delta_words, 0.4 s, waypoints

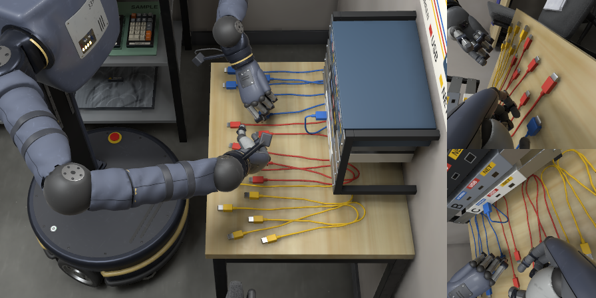R 24 1281 883, -15 27 95, 67 73 -10, 14, tips 15 26 124, 15 67 126, 6 44 75, -10 40 66, -21 39 59. L 67 1368 1017, 49 87 3, -6 0 100, 19, tips 17 -23 106, 17 -71 108, 7 -43 74, -10 -41 66, -21 -39 59. Camera 1394, -2 84 55, 100 3 0

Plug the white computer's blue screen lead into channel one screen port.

R down 1 away 1 close 1t500500500i501500500m500500500r500500500l500500499 L down 28 away 1 tipaway 0 close 5t500496500i500504500m500500500r500500499l499500500
